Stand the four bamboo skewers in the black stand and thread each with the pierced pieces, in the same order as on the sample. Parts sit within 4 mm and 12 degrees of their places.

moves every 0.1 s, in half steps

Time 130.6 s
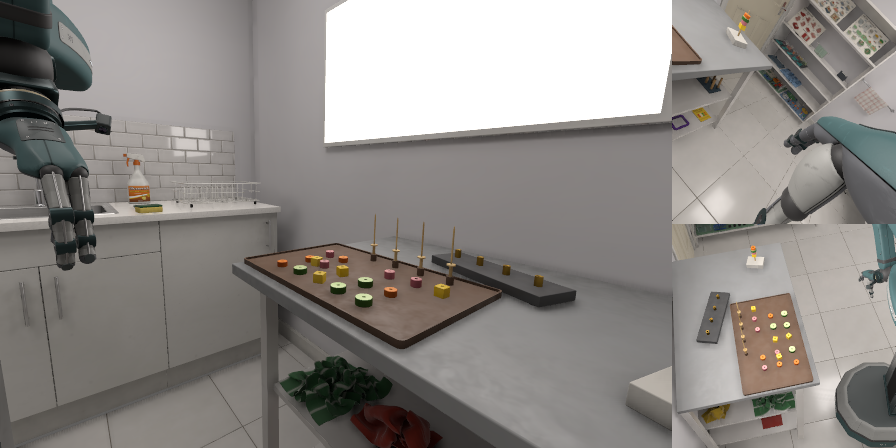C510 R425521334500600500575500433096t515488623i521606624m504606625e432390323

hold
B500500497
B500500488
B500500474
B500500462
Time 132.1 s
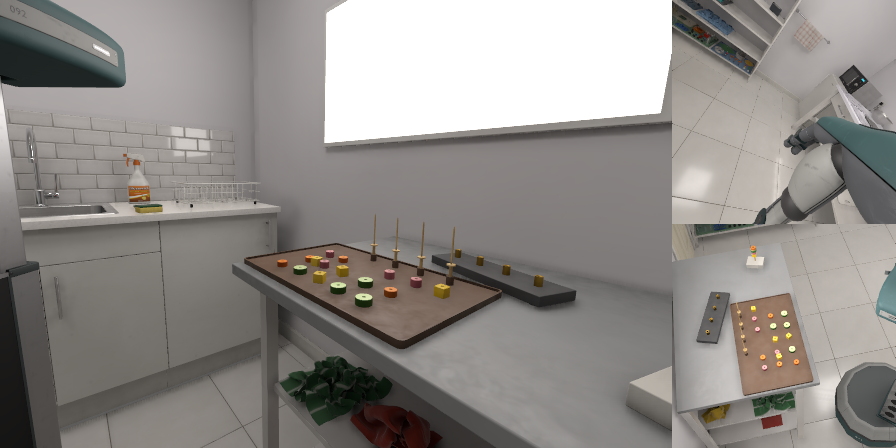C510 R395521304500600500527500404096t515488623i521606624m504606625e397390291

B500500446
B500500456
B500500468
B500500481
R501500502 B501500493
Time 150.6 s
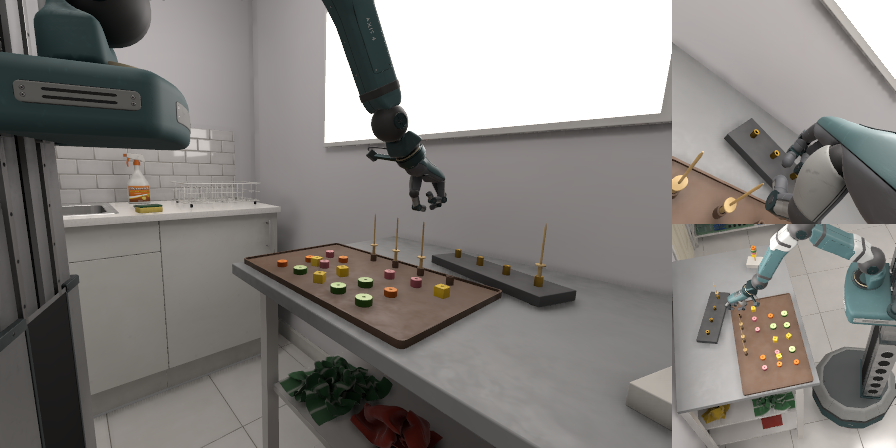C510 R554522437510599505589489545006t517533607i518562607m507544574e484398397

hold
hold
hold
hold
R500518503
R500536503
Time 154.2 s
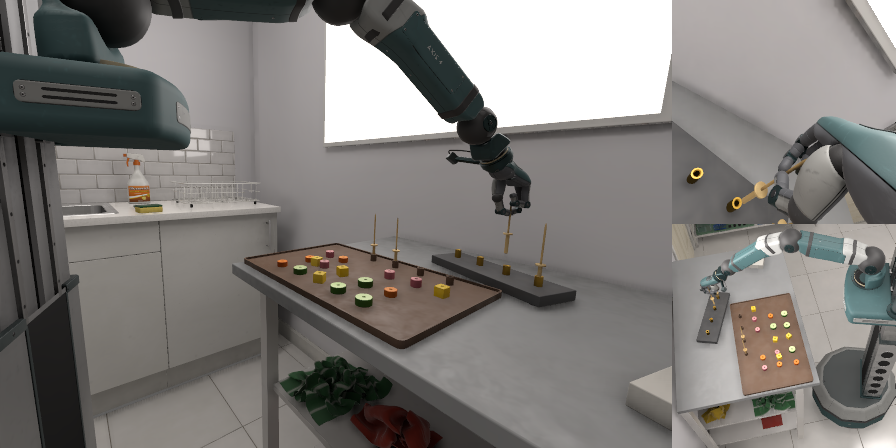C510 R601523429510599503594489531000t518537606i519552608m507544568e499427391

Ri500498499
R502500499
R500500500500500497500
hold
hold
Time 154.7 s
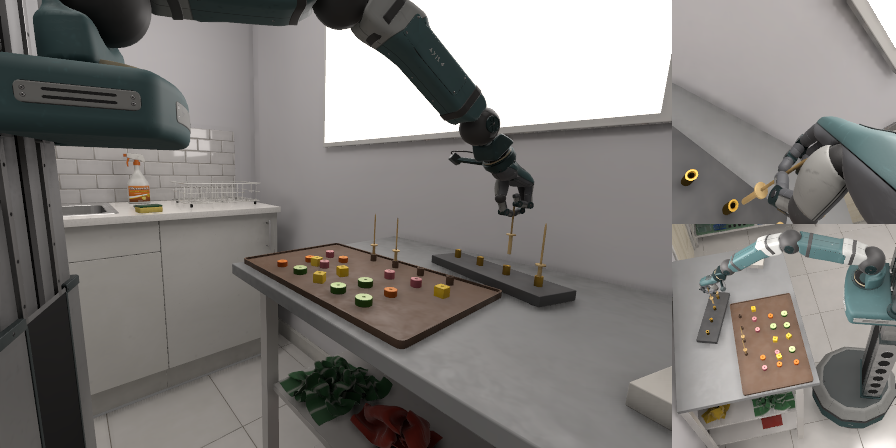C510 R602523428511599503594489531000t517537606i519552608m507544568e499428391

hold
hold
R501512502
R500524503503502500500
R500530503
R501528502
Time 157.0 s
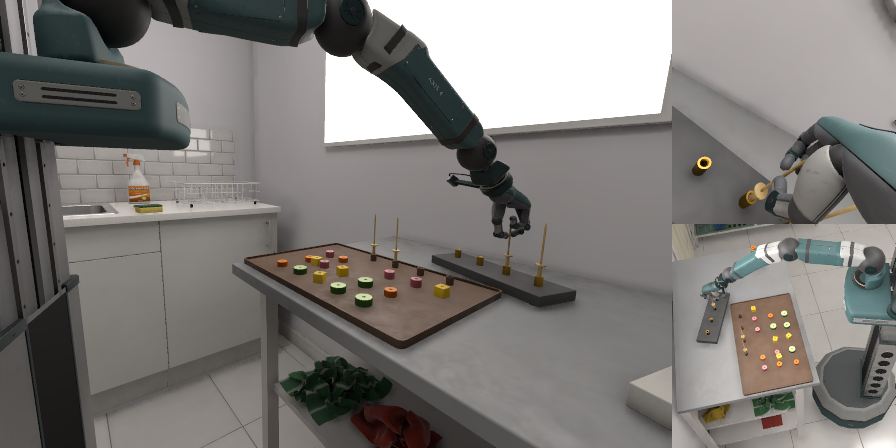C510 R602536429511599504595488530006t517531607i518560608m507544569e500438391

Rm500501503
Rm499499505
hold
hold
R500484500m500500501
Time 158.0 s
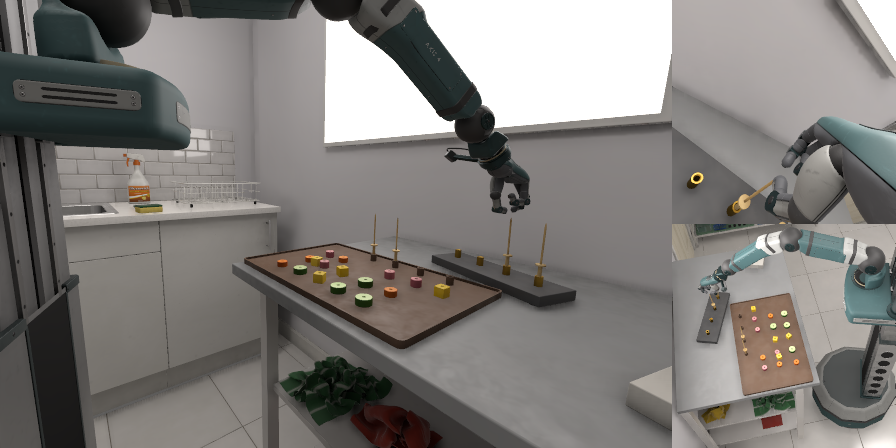C510 R598520430511599505594488531006t517532607i518562608m506543574e498424391

R428450528498492501500
R411462537498488501500
R401476540498488501500
R396486541498486501500
R395496542498486501500
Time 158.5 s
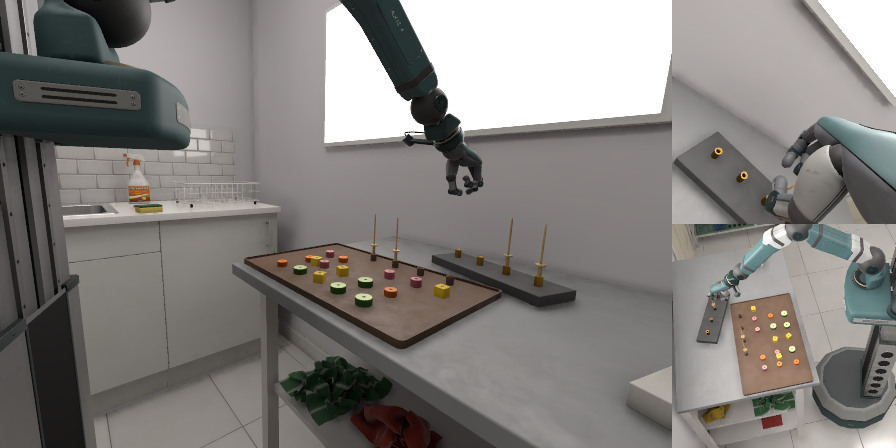C510 R574512440511599505590488541006t517532607i518562608m506543574e488403395

R395506542500486503500
R396516544500486503500
R401524543498484501500
R406534541498484501500
R419540533500488503500
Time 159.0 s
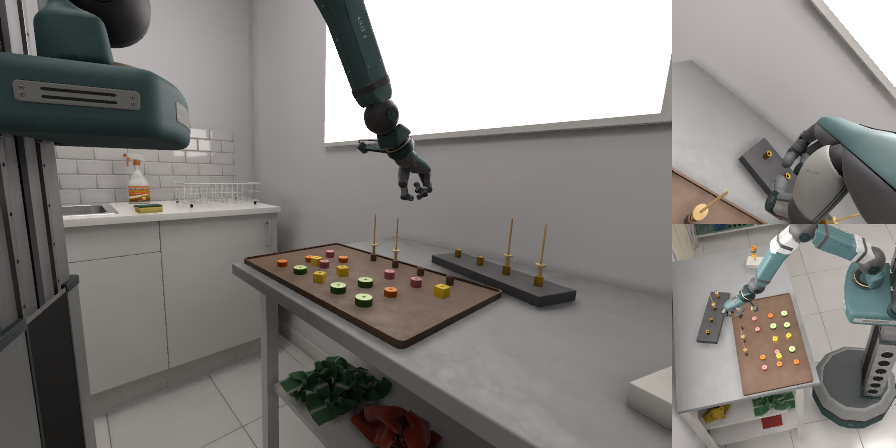C510 R548518450510599506584489553006t517532607i518562608m506543574e479396401

R439538524500492503500
R461530516500494500500
R480516511500496500500
hold
R498500501
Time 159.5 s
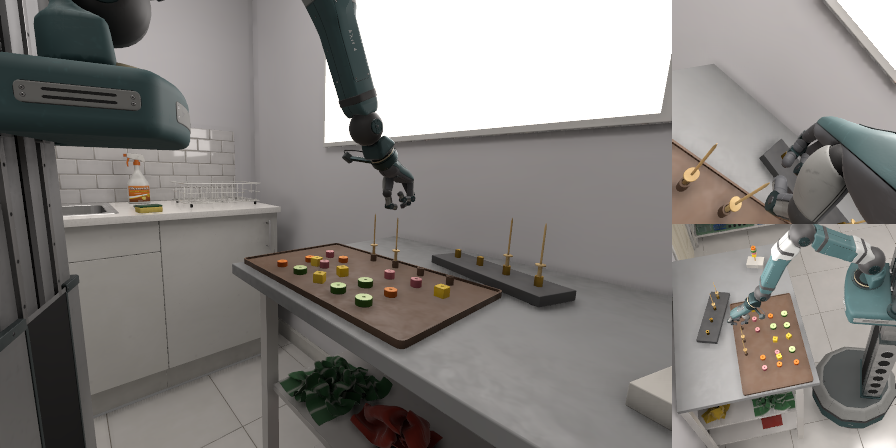C510 R541523453509599506582489556006t517532607i518562608m506543574e478398405

hold
R500502500
R500518500
R500536500
R500554500
R500562500
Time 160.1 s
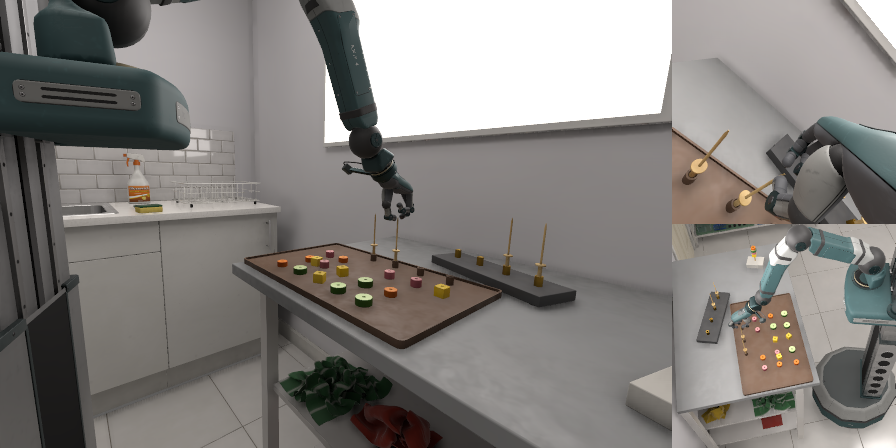C510 R541532453509599506582489556006t517532607i518562608m506543574e481403407

R500556500
R500544500t500505500i500495500
R500526500
Ri501494500
R500502500i501494500
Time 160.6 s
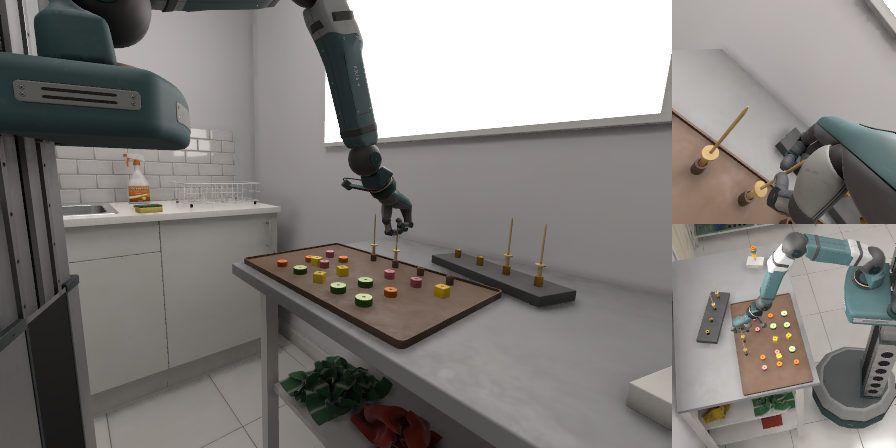C510 R541540453509599506582489556000t517537607i518557608m506543574e484411409

Ri501494500
Rt500501500i500495499
R502500499t500499499i500498498
Rt501500499i501498498m500500498
Ri500498499m500500497
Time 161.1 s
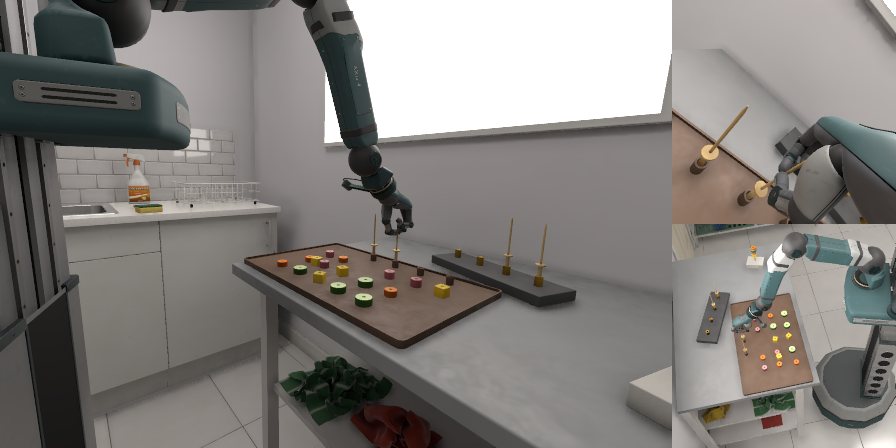C510 R541540453509599506582489556000t518537606i519552607m506543573e484411409

R500498500t500502499m500500497
R500484500m500500497
R500470500
R502464499m500501498
R507466499500502500500i500498499
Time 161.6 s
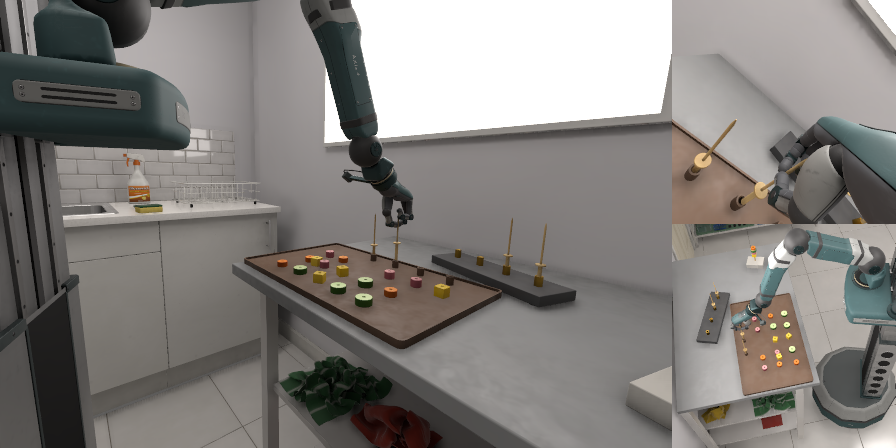C510 R541534453509599506582489556000t517537606i519552608m506544569e483407408

R529468497500504500500
R550466495500506500500
R573466492500508500500
R592464489500510500500
R602466489500510500500
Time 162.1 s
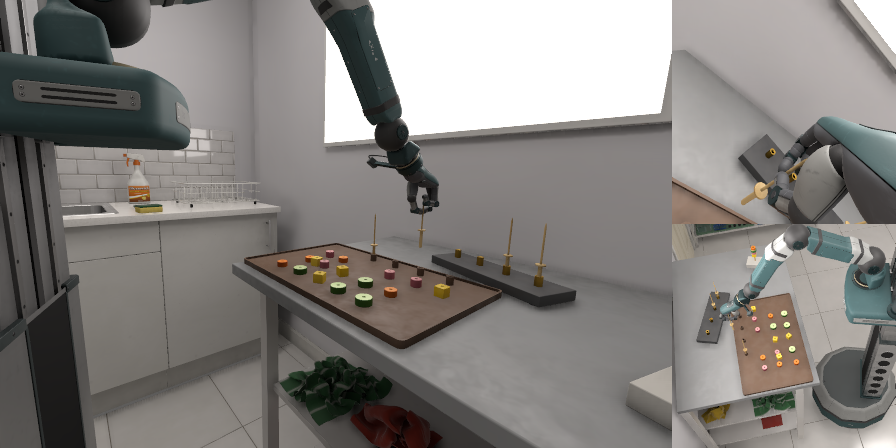C510 R559525451509599505586489550000t517537606i519552608m506544569e484406404

R604472487500510500500
R605478489500510500500
R605484486500510500500
R601494487500508497500
R589504489500508497500
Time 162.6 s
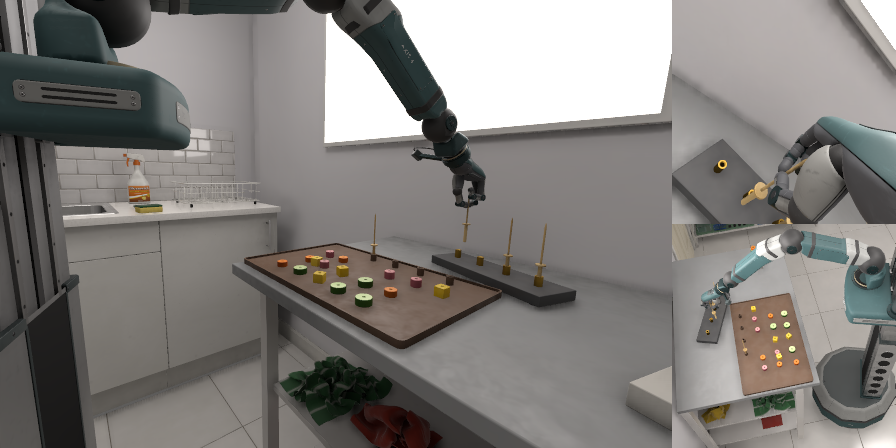C510 R587521448509599504590490543000t517537606i519552608m506544569e492418400

R568512491t500503499m500500499
R543514493502504499500m500500498
R520508496t501503499
Rt501502499
hold
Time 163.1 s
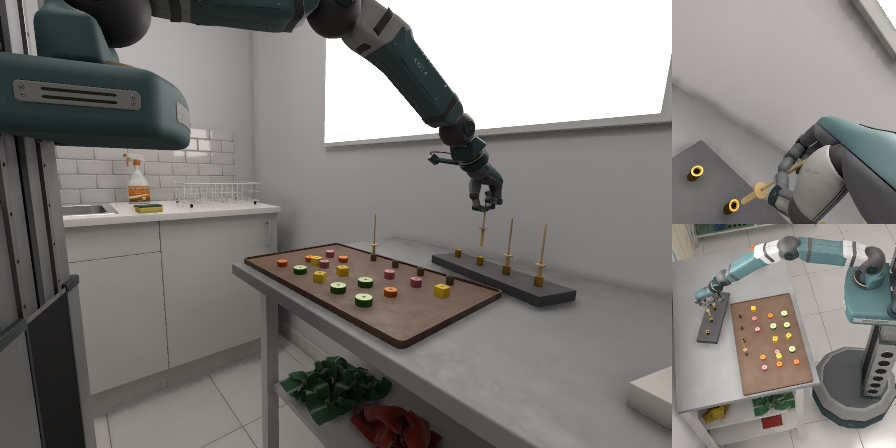C510 R595523447510599505591489540000t518537606i519552608m506544567e496428399

Rm500500501
R502502499t500502499
R501512502
R501524502502500499500
R501528502
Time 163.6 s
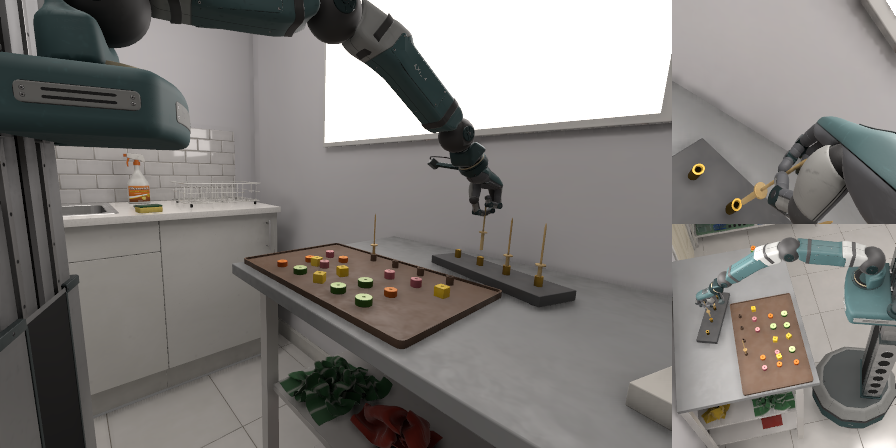C510 R595526447510599505591489540000t517537606i519552608m506544568e496431399

R501528502
R500522500
R500516500
R500516500
R500520500
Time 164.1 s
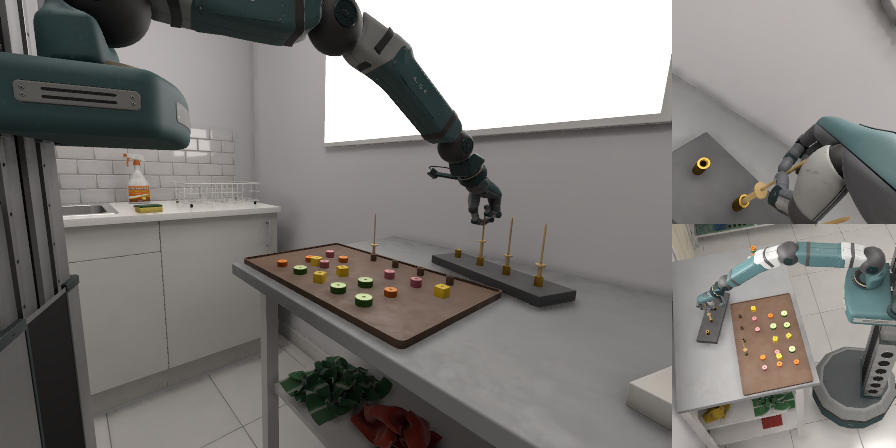C510 R595532448510599505591488540000t517537606i519552608m506544568e497436399

R500524500
R500522500
R500512500
hold
hold
Ri500499499
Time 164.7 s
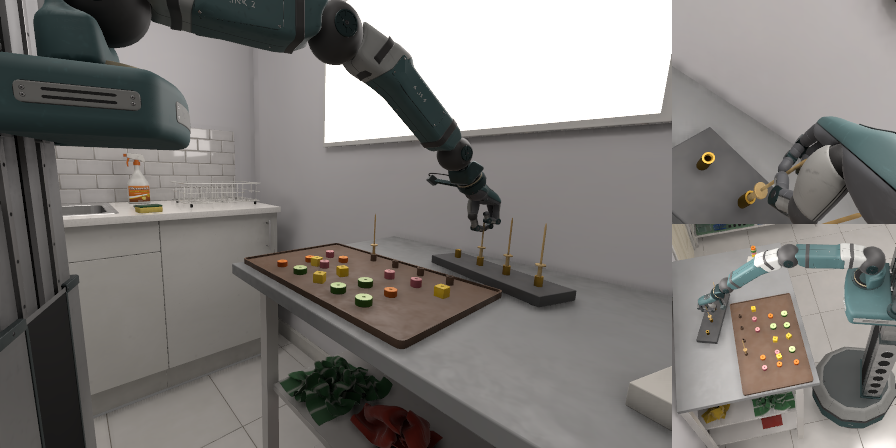C510 R595536448511599505591488540000t517537606i519552608m506544568e497439400

Rt500501500i500499500
Rt500499500i500501500
Rt500496500i500503500
Rt500494500i499506500
Rt500493501i499509500m500500502
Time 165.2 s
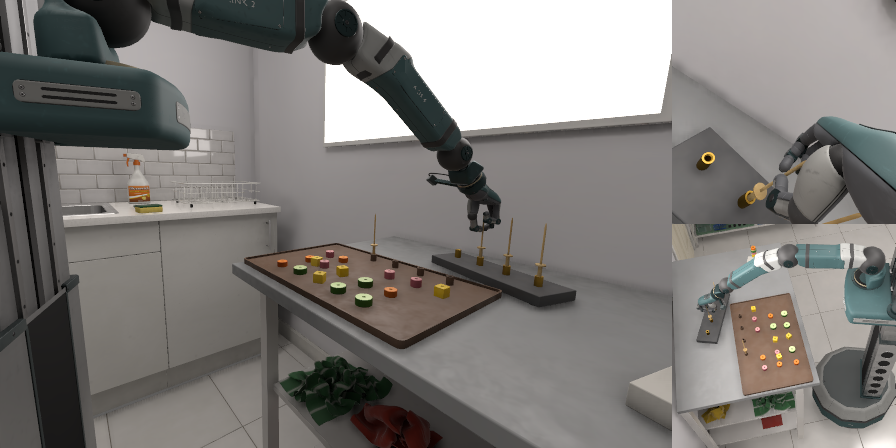C510 R595536448511599505591488540003t517533606i519556608m506544568e497439400

Rt500498500
Rm500500502
Rt500502500m500500502
Rm500500502
Rm500500502
Rm500500502
Rm500500502
R500498500
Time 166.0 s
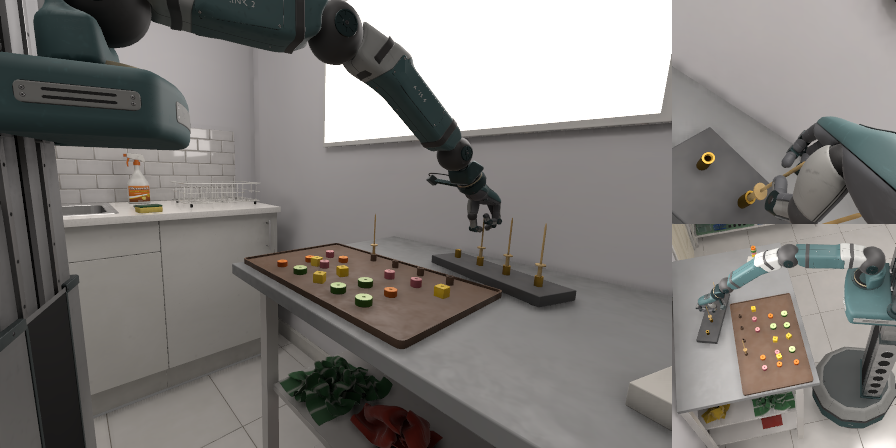C510 R595536448510599505591488540006t517532607i518562608m506544573e497439400

R500486500m500500502
R500468500
R500450500
R497436500
R483434504
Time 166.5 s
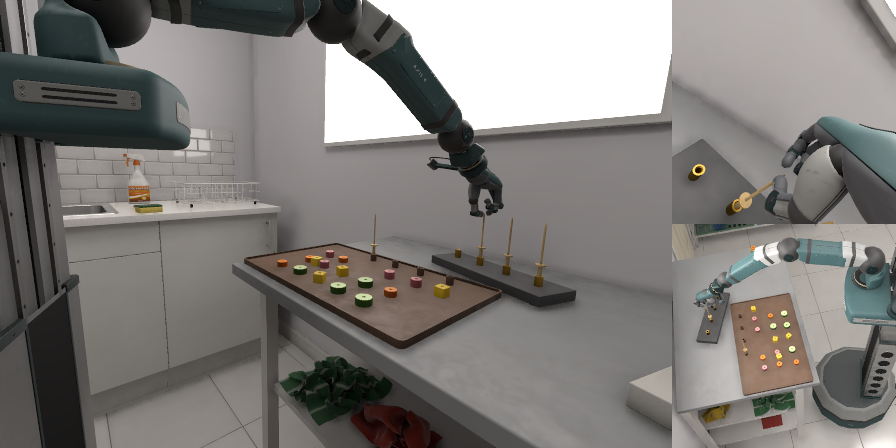C510 R594524448511599505591488540006t517532607i518562608m506544575e496431399

R465442511500496500500
R440452518498494501500
R419460525498490501500
R408470529498488501500
R402480532498488501500
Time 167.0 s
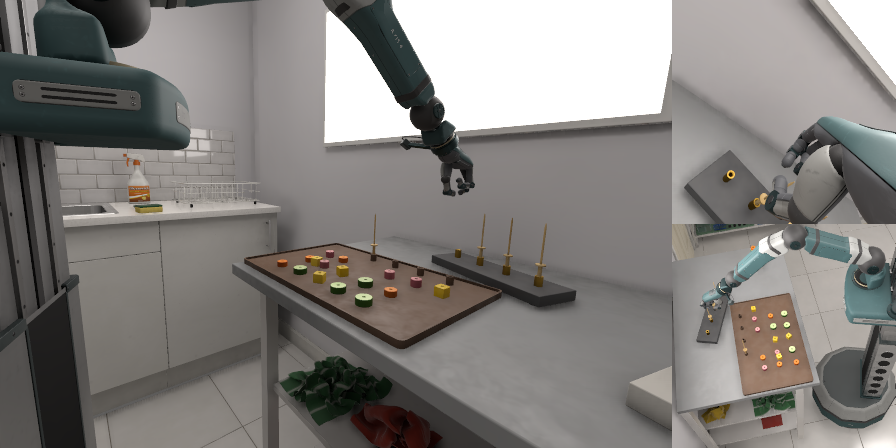C510 R575513453511599506587488547006t517532607i518562608m506544575e488409401

R400490533500488503500
R400496533500488503500
R400504533498486501500
R400510533498486501500
R400518533498486501500
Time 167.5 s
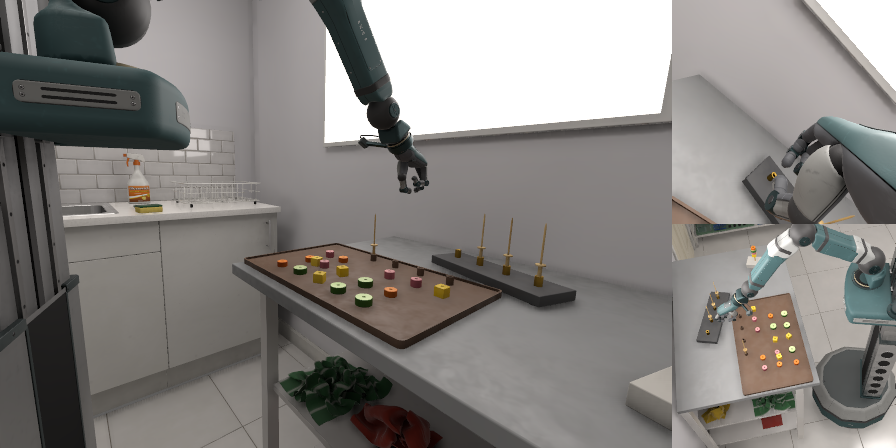C510 R549514462509599507581489558006t517532607i518562608m506544575e478397405

R404526532500486500500
R413534530500486500500
R425536525498488501500
R444534520500492503500
R465526514501494502500
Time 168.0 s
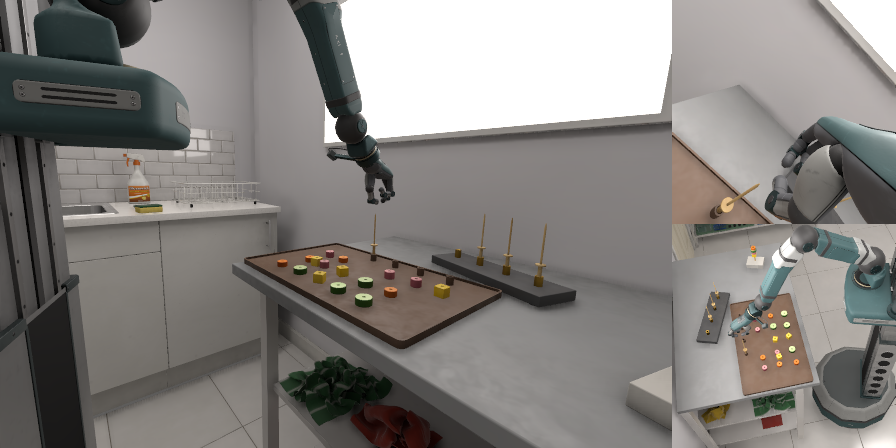C510 R529522468508599507574489566006t517532607i518562608m506544575e473397412

R482514507
R494504502
hold
hold
R500518500
R500536500
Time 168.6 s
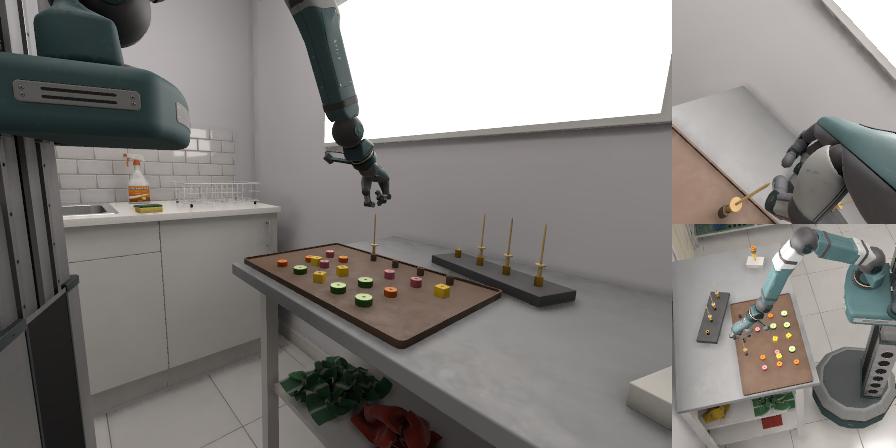C510 R528525468508599508574489567006t517532607i518562608m506544575e473399413

R500554500
R500562500500500500500
R500558500
R500544500t500505500i500495500
R500524500
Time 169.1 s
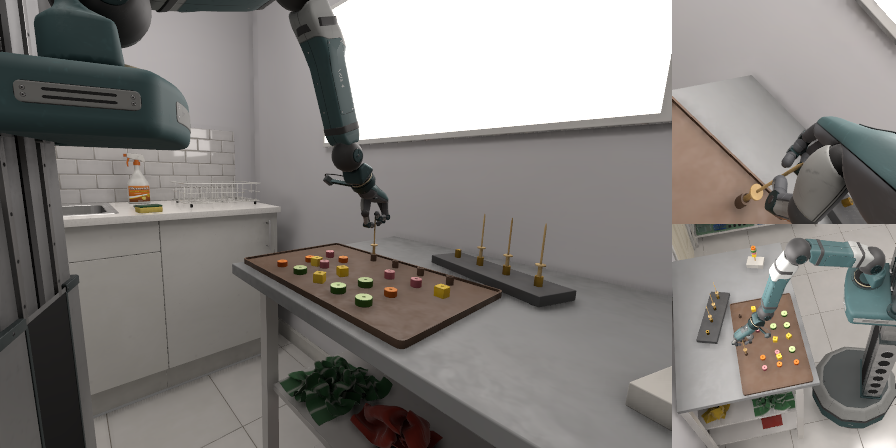C510 R528539468508599507574489567005t517533607i518561608m506544575e477410417

R500510500t500504500i500495500
Ri501495500
R500500500i501495500
Rt500501500i501495500
Rt500502500
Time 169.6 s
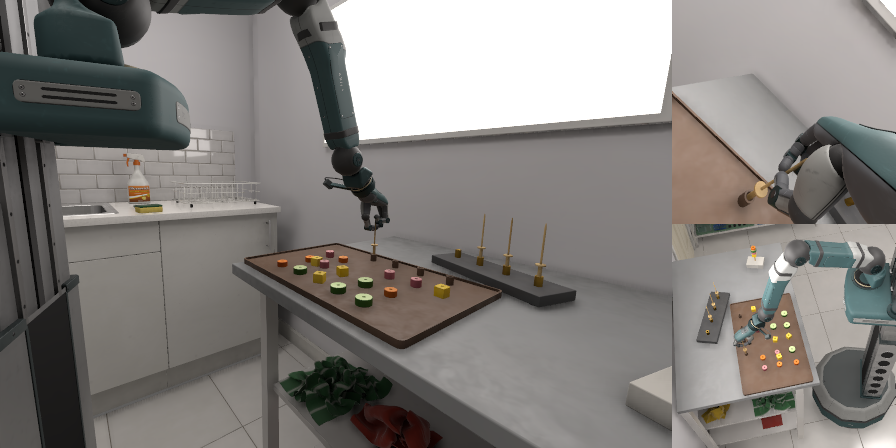C510 R528540469508599507574489567000t517537607i519553608m506544575e478411418

Rt500504500
Rt500501498i500498498m500500499
R500498500m500500497
R500484500
R502468499m500500497
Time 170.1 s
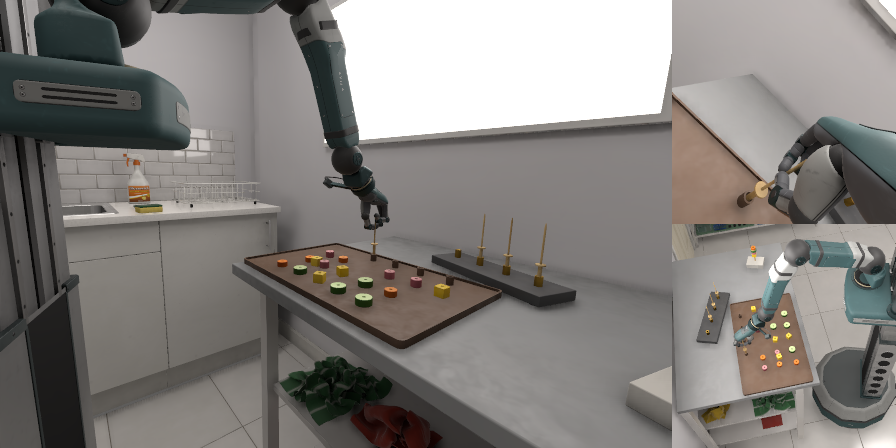C510 R528539469508599508574489567000t517537606i519552608m507544572e477410417

R503464497m500500497
R512466498
R536468499500504500500
R563466498500508500500
R584464496500510500500
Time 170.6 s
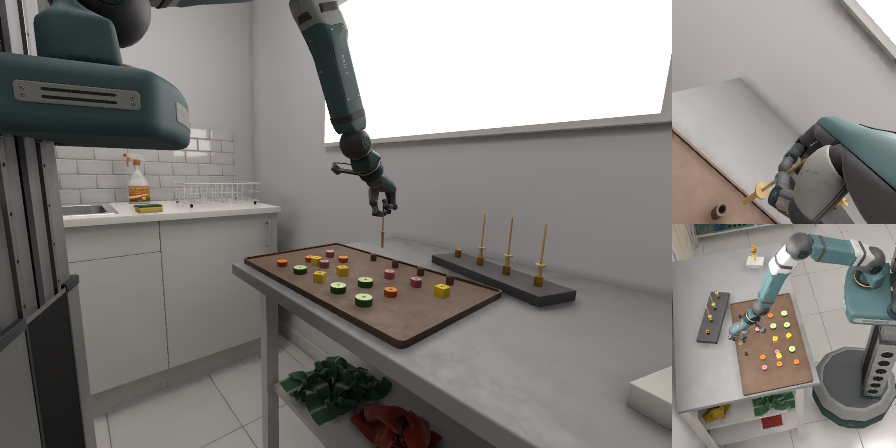C510 R535530468509599507576489564000t517537606i519552608m507544570e477405414

R601464494500512500500
R610468495500512500500
R611472494500512500500
R613478493500512500500
R613486493500512500500
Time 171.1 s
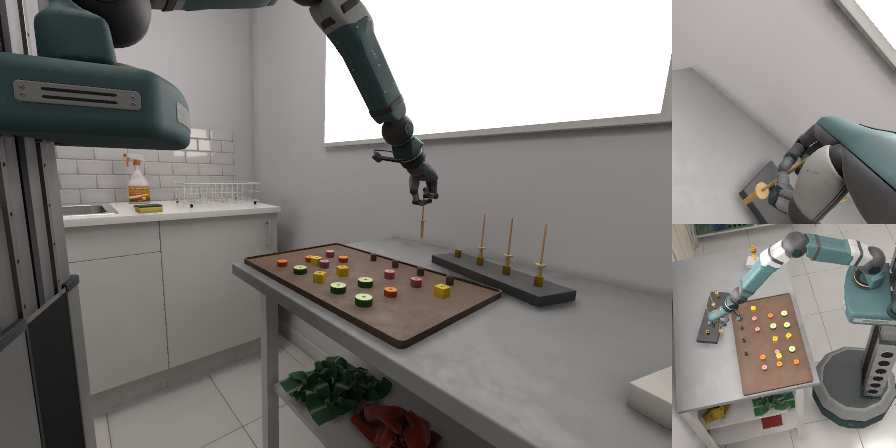C510 R564522467508599506582490556000t517537606i519552608m507544570e485412409

R609496494502510499500m500500498
R600504496500508497500t501503499
R576510495500506497500i501497499
R549514493m500500499
R523510497m500500499
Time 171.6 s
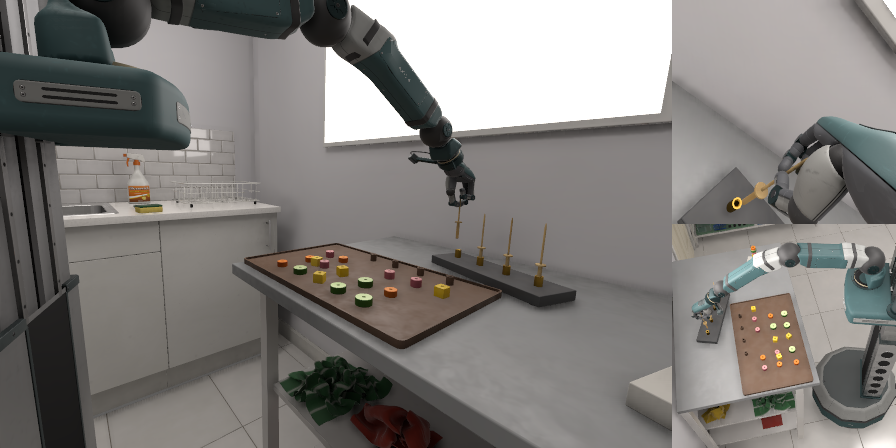C510 R586523466509599505586490550000t518537606i520552608m507544568e492430407

R507502499t500502499i500498499
hold
Rm500500501
R500502500
R501512502502502499500
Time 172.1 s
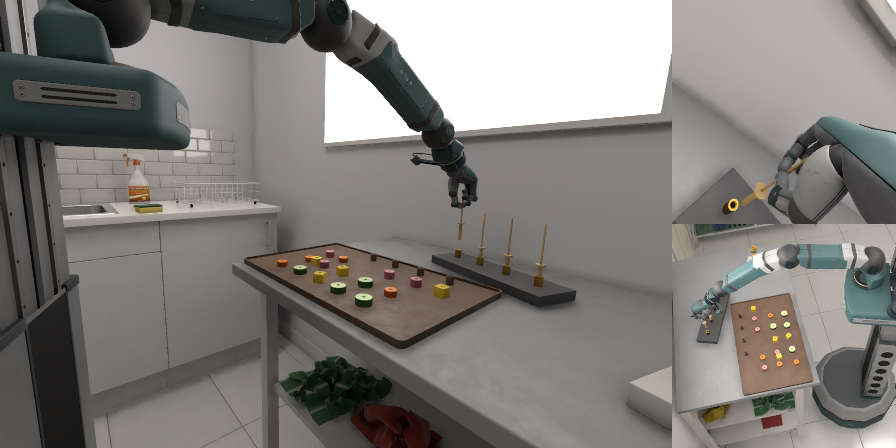C510 R587523466510599505586489550000t517537606i519552608m507544568e492432407

R501522504504502499500
R503528503
R500530500
R500524500
R500518500
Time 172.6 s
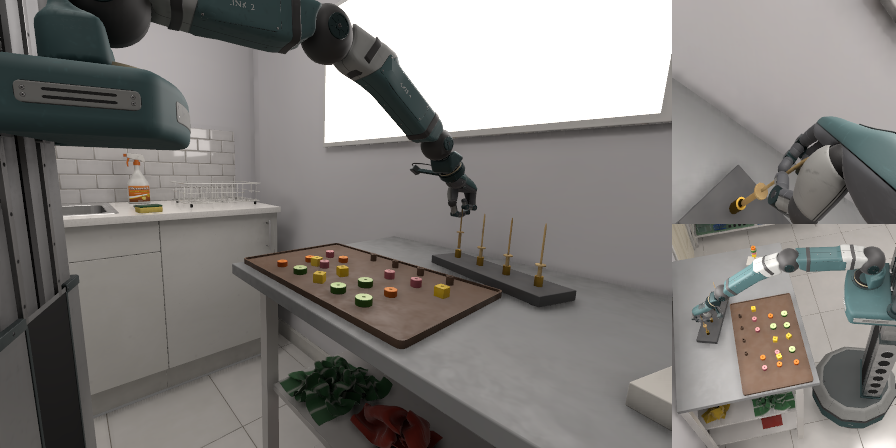C510 R588530466510599507586488549000t517537606i519552608m507544568e493437407

R500516500
R500518500
R500522500
R500522500
R499514498
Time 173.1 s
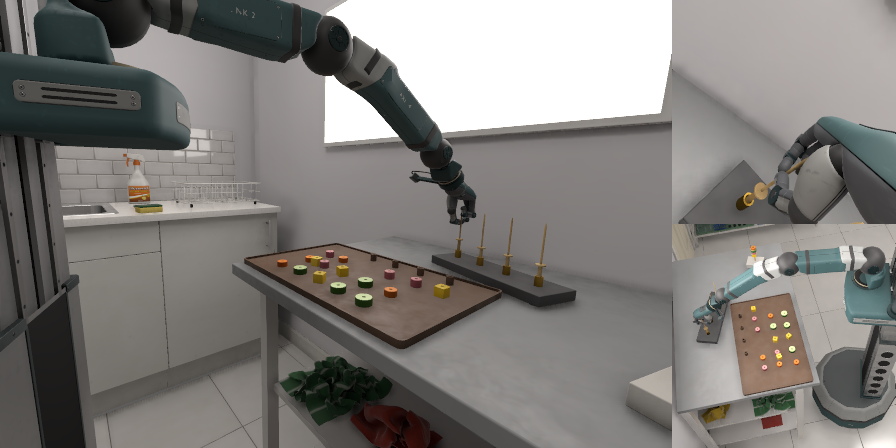C510 R588535467510599507586488549000t517537606i519552608m507544568e493442407

hold
hold
hold
Rt501501501i500500501m500500501
Rt501496507i498511511m499496509
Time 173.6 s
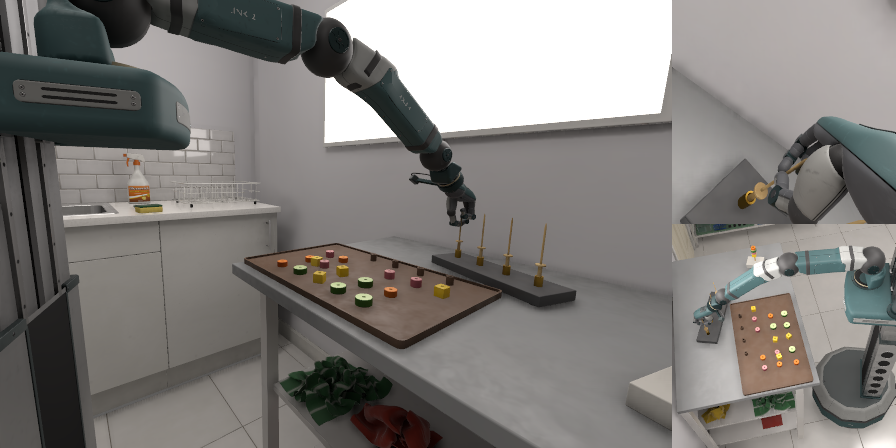C510 R588536466510599507586488549000t518537607i519552609m507544569e493443407

Rt497476517i499530518m498510537
Rt499461517i502543515m497535553
Rt499458509i503538505m498557544
Rt501475502i505522499m501553521
R500500500t499488499
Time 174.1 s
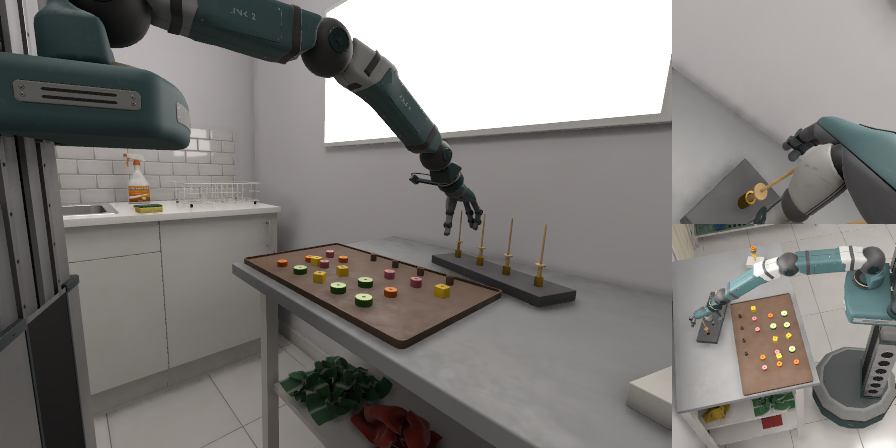C510 R588536466510599507586488549093t517492624i522602625m505598626e493443407

Rt498495499i503505499m502514500
Ri502503499
hold
Rt500501500i500498500m501500499
R500490500t500511501i500488500m500489499
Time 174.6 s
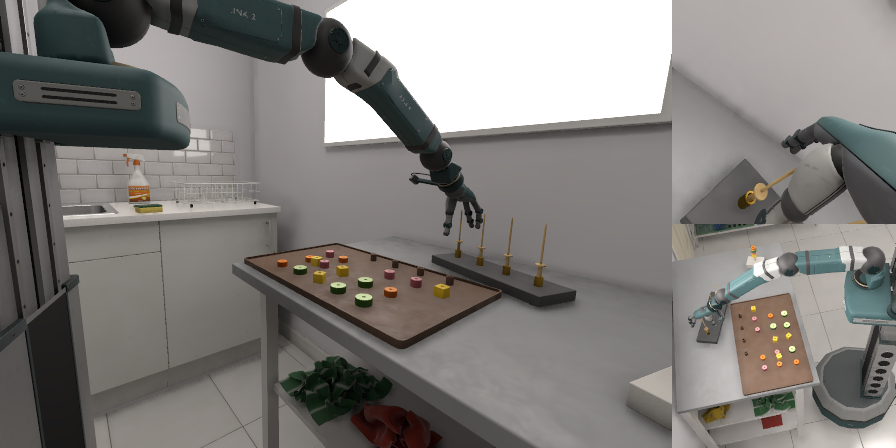C510 R588536466510599507586488549096t515490623i524601626m506605625e493443407

R500474500t500515501i500490500
R500452500t500514500i500492499m500488500
R500432500t500512500i500491499m500487500
R499426496t500513500i500489500m500488500
R494434489498500501500t500514500i500488500m500488500
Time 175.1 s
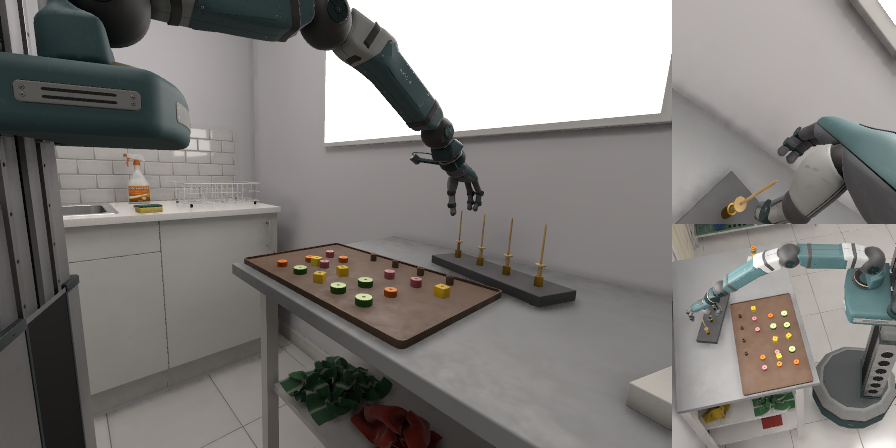C510 R587520466511599507586487549058t515511624i524583625m506585625e492431407

R485452469496498501500t500512500i500488500m500488500
R471466443493498501500t501500500i500499500m500499500
R462480422490498500500t500503500i500498500m500498500
R455496410487496500500t500498500i500499500
R452512407486496501500t500504500i500496500m500496500
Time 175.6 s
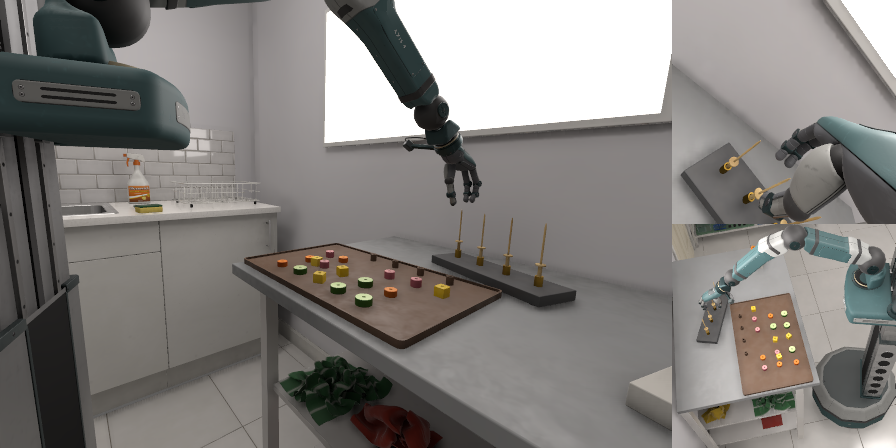C510 R578515448511599499585491552044t515518624i524576625m506578625e489411401

R454520406487498503500i500496500m500495500
R454528406488498502500t500501500i500499500m501500500
R455536407488498502500t500505500i500497500m500498500
R456542409488500502500t499500500i500499500m500500501
R459548412490500500500t500504500i500497500m500497500
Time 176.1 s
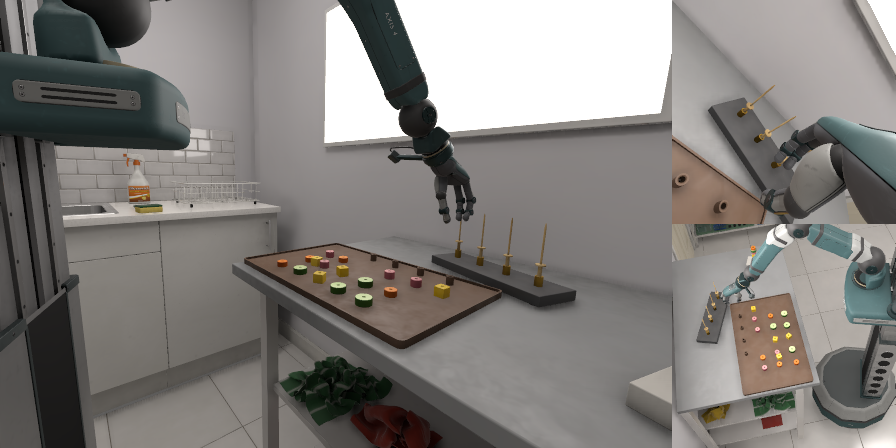C510 R565524423511599489585497553037t515522624i524573625m506575626e488402392

R460554416492502499500t500499500i500501500
R461562421493504501500i500501500
R466566427494504502500i500501500
R470568434496504501500
R478558451497504500500
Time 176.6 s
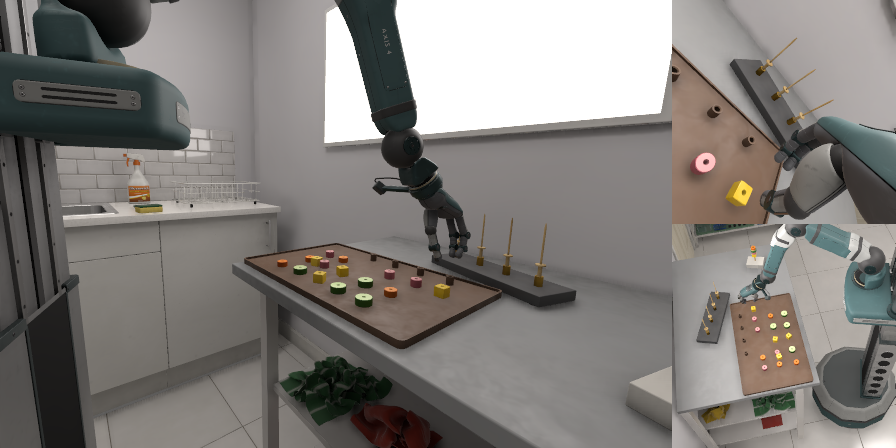C510 R556541404510598483586500550037t515521624i524573625m507573625e493407386

R485544466498504501500
R492526481
hold
hold
R501500502
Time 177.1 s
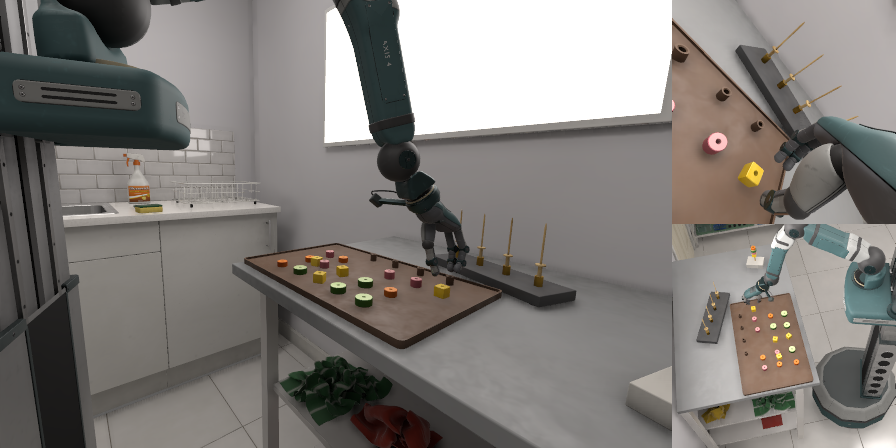C510 R554545401509598483587500549037t515521624i524573625m507573625e495411385

R502512509500498500500
R501526517500496500500
R503538516
R502544509t500505500i500495500m500495500
R501542504
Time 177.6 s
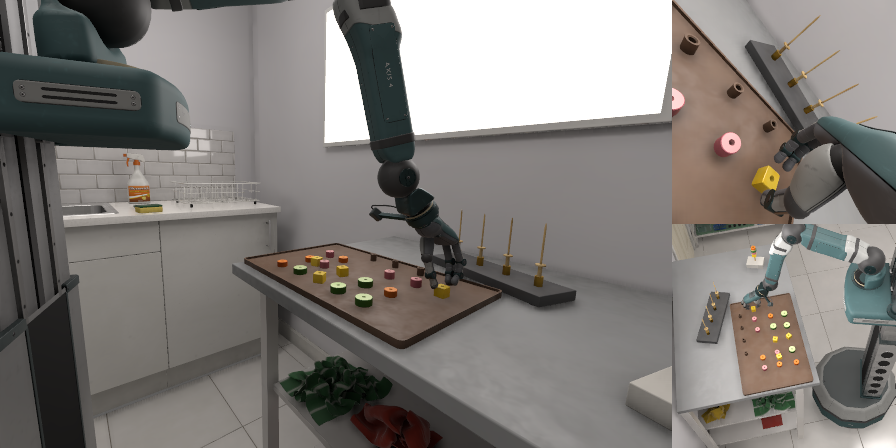C510 R555554404510598483586501551032t515523625i524571626m507570625e497418387

R498532501t500501500i500499500m499500500
R498518501t500505499i500498499m500498499
Rt499500500i500499500m500500501
R500500500503504500500t500504500i500497500m500497500
R502500499507510502500t500503500
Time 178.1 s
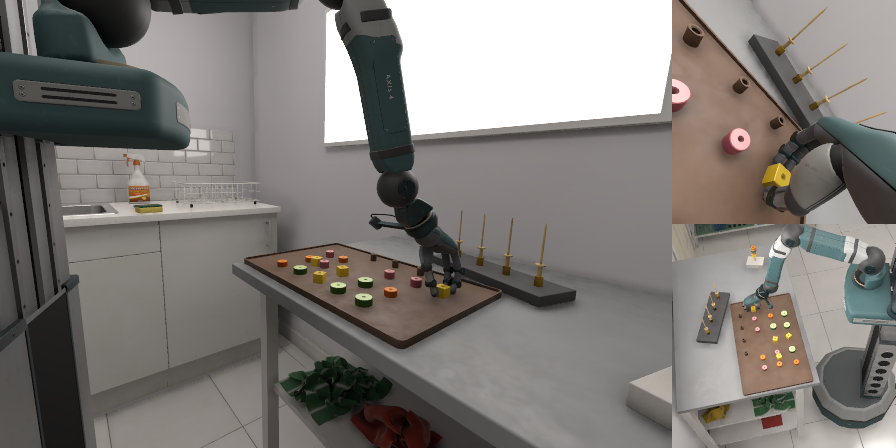C510 R555557404509598484587500549026t515527624i524567625m506568625e498422387

R503500497511516504500t501500500i500499500m500499500
R502500496514522507500t500499500
R502498496516524507500t500498500
R502498496515524506500
R502498496512520505500
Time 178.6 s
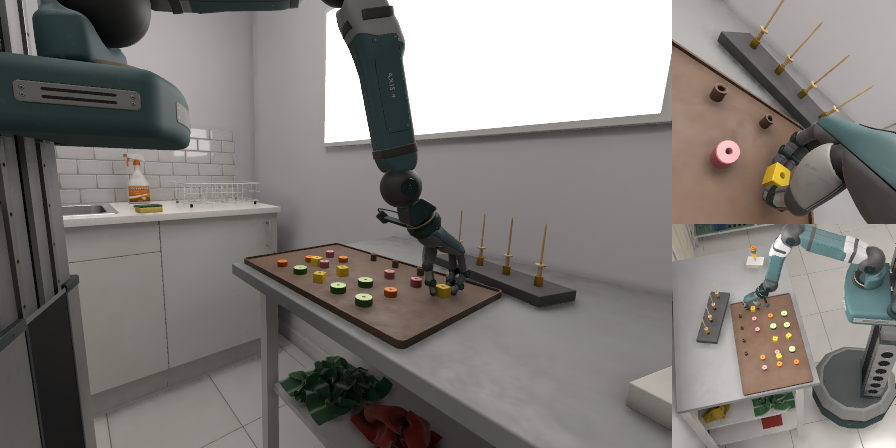C510 R555557404501600496595500530026t515526624i524567625m506567626e499422386

R500500497508514504500
hold
hold
R500498500500500500500
Rt500505500i500495500m500495500
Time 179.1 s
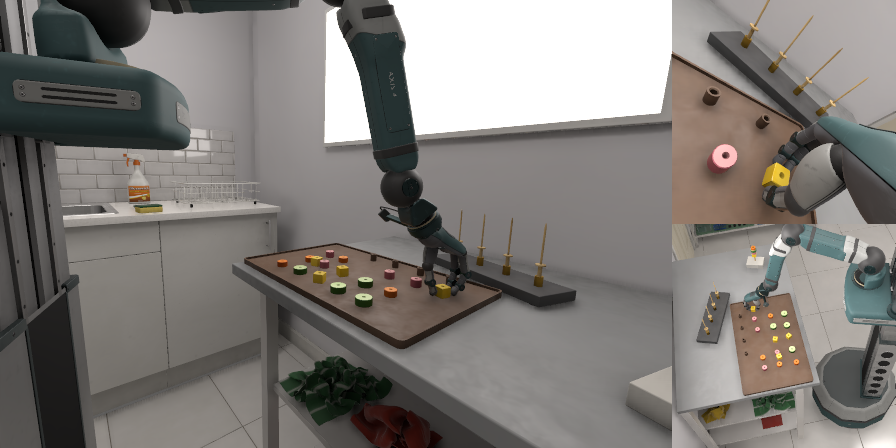C510 R555557404500600499596500526026t515526624i524567625m506567626e499422385

R500500500
R500502500i500495500m500494500
Rt500501500i500499500m500498499
Rt500505498i500498499m500497498
Rt500506498
Rt500507498i500497499m500496499
hold
Rt500506499
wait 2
R500484500
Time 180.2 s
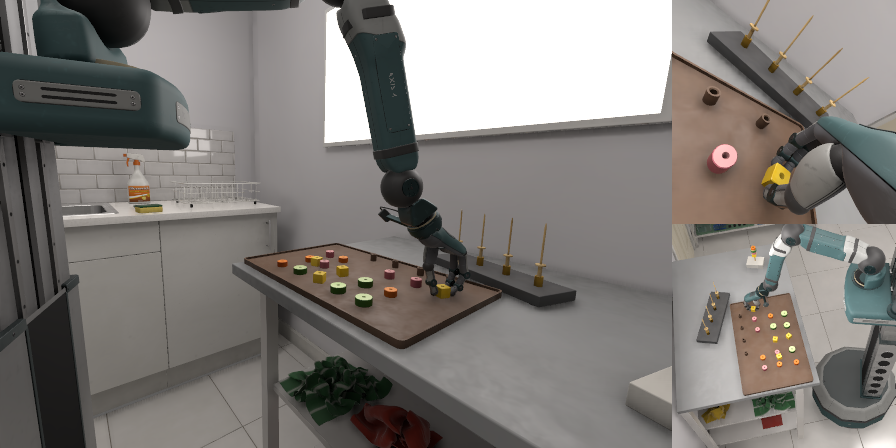C510 R555557404500600499596500526020t515528624i524563625m507564626e499422385

R503464500
R514440501
R528422503
R545412504500502500500
R562412506
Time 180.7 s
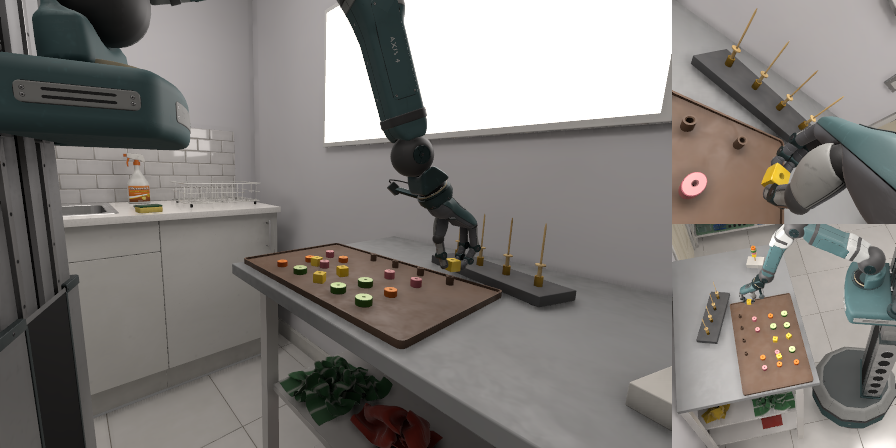C510 R561541404500600499597500526020t515528624i524563625m507564626e495410384

R572418508500502500500
R577424509500502500500
R584428508500502500500
R587436509500502500500
R592442508500502500500
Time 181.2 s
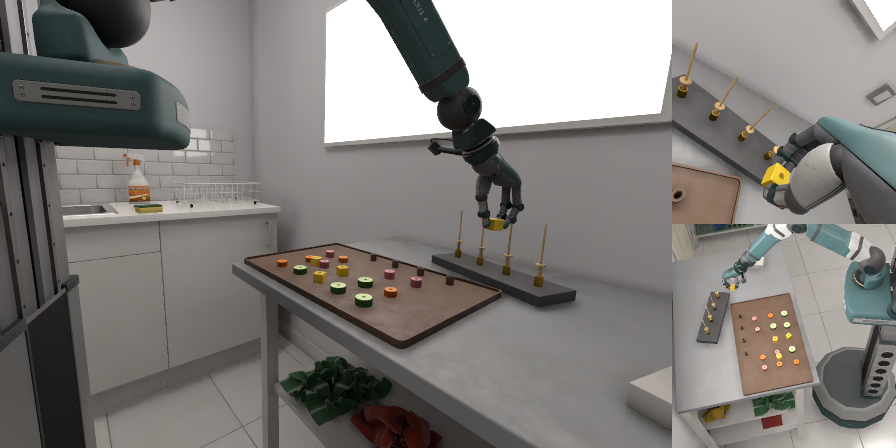C510 R582520407500600499597500524020t515528624i524563625m507564626e494406382

R596448509
R594458511
R587468509500502497500
R568484507
R548494505
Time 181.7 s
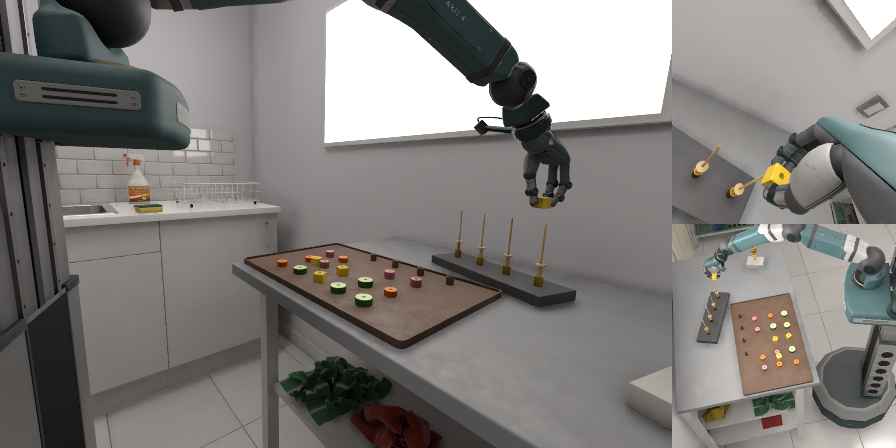C510 R605511409500600499597501523020t515528624i524563625m507564626e500421382

R525498502
hold
hold
hold
Rt501507499
